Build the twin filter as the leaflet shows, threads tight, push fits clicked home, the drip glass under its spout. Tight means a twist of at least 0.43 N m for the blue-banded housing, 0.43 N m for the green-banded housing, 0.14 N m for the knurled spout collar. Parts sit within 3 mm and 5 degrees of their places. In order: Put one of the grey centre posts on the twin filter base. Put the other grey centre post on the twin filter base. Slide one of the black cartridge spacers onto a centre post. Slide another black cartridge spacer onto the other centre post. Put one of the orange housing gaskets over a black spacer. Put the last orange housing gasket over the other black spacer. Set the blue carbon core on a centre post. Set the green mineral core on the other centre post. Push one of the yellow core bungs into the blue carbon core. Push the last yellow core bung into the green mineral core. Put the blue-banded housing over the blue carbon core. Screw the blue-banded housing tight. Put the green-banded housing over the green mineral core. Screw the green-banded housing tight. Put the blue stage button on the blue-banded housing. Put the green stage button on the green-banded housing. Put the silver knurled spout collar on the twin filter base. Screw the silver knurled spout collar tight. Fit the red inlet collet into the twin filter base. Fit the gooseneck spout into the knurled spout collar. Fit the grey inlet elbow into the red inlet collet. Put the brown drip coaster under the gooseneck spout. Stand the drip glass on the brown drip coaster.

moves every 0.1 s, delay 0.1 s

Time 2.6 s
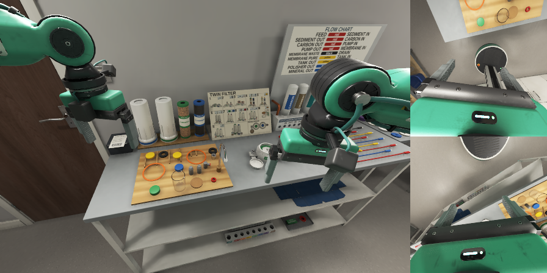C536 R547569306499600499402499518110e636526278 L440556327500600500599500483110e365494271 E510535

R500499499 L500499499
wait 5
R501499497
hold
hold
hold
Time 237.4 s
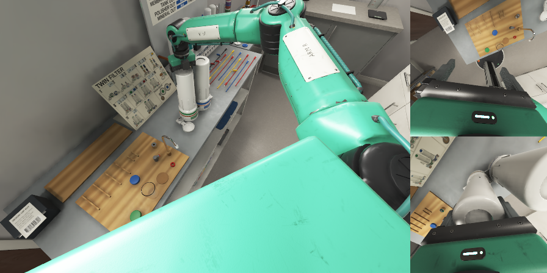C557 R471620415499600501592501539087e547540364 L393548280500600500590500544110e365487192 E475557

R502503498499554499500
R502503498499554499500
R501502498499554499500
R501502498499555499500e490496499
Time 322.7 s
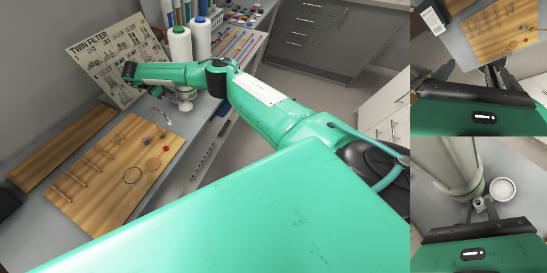C557 R458631399559577526541500409034e513571353 L393547280500600500590500544110e365486191 E475557

R475461470501481500500e498455505
R474466457501475500500e496444504
R474477448500472500500e496452500 Le501500503
R474485444499470500505e493468497
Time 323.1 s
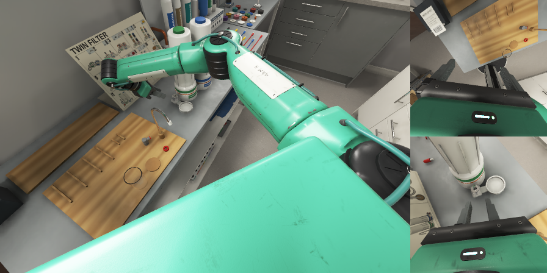C557 R448618388550576541562501422034e512554355 L393548280500600500590500544110e365486191 E475557

R473494441499469500500
R474498440499469500500
R479503439499469500500
R486507437499469500500
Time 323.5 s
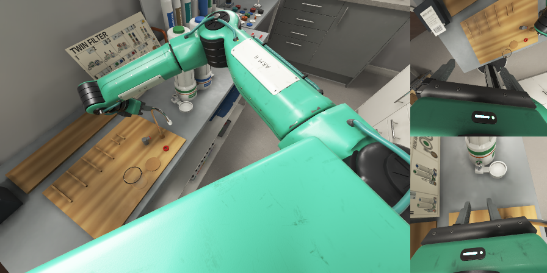C557 R436614361525576560592500461039e509544354 L393547280500600500590500544110e366486191 E475557

R503511441500471500500
R520514446500472500500
R536515457499477501500
R545516467499483500500e523502511
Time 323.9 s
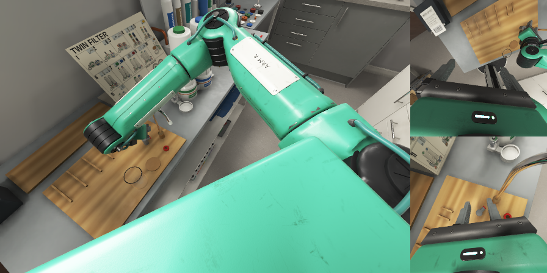C557 R439619337498576565600500503039e509542354 L393547280500600500590500544110e366486192 E475557

R541514479499491500500e518501508
R533510486500497500500e513504506
R521508493500500500500e507506503
R513509497
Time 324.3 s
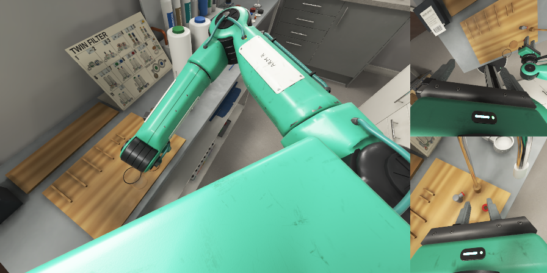C557 R454625329490577564599500515039e516543357 L393547280500600500590500544110e365486192 E475557

R506508500
R503506500
R502503500
hold
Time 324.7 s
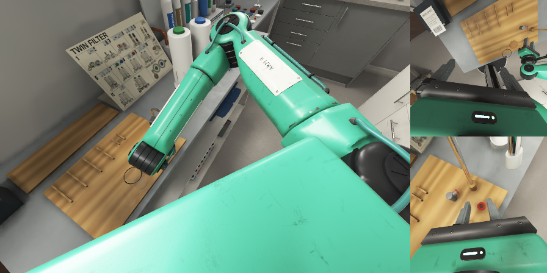C557 R456628329491577563599500515039e517546358 L393548280500600500590500544110e365486192 E475557

hold
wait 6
R501503500
R502508500
R503514501
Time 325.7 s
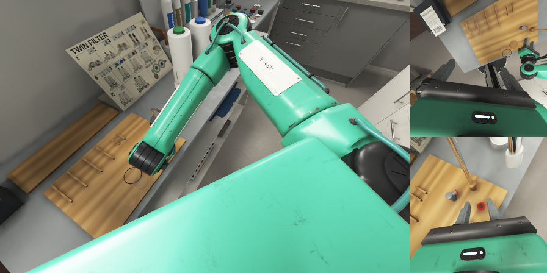C557 R456629329491577563599500515039e517547358 L393548280500600500590500544110e365486192 E475557

R503517501
R503515501
R502510501
R501505500
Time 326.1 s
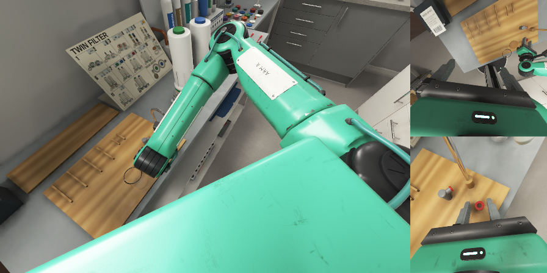C557 R457636329491577563599500515039e517551357 L393548280500600500590500544110e365486192 E475557

R501502499500500500461
hold
R501499500
hold
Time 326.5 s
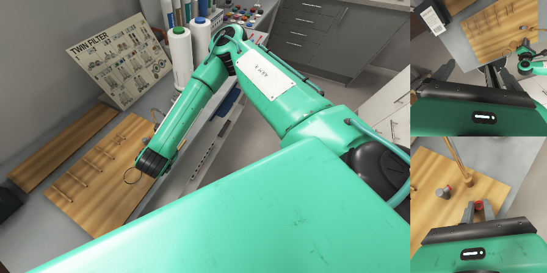C557 R457637329491577563599500515022e516552357 L393548280500600500590500544110e365486192 E475557

R501498500
R501494499
R501489499
R501479500e503484501 Le501500502
R502471500e504477501
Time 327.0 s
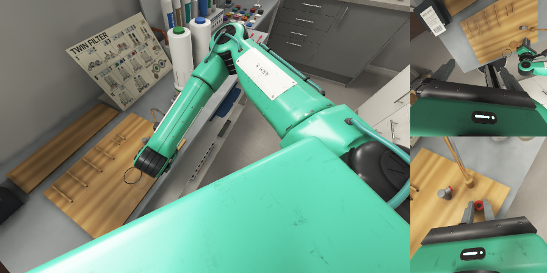C557 R457635329491577563599500515022e517551358 L393548280500600500590500544110e365486192 E475557

R502467499
R501467499
R501475500
R501484500
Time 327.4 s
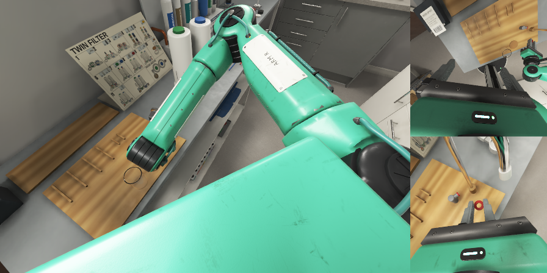C557 R457622329491577563599500515022e519542358 L393548280500600500590500544110e366486192 E475557

hold
hold
hold
hold
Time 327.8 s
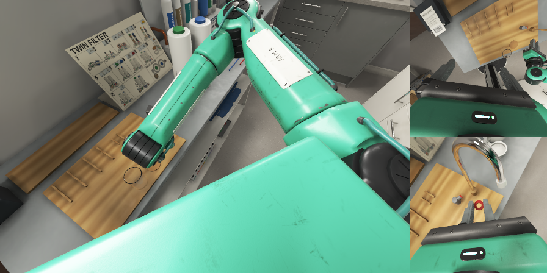C557 R457618329491577563599500515022e520539358 L393548280500600500590500544110e366486192 E475557

hold
B501497506
B502492516
R502499500 B503486528
B504481539
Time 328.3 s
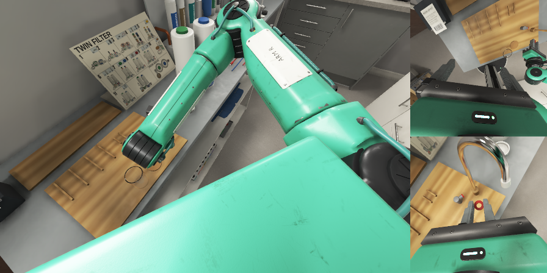C557 R457618330491577563599500515022e521539358 L393548280500600500590500544110e365486193 E475557

B506476550
B508472559
B509468567
B509465573
